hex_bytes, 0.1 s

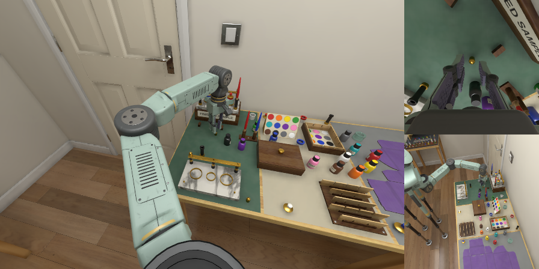R 67 495 590, 0 100 0, 85 0 53, 27. Base. Camera 547, 0 68 73, 100 0 0

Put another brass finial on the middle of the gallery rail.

7FF801810800800800C66800800800
